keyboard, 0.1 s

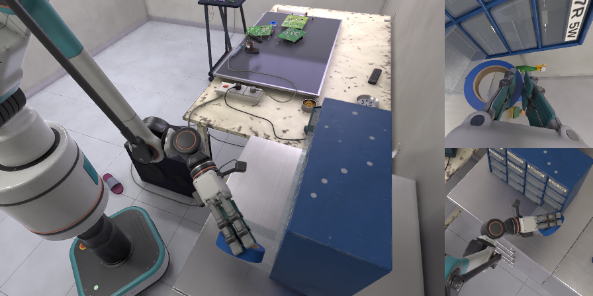R 19 523 203, 47 32 -82, -21 -87 -46, 19. Camera 704, -3 74 67, 100 4 0

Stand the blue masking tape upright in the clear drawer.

> d5 f5 s1 x19
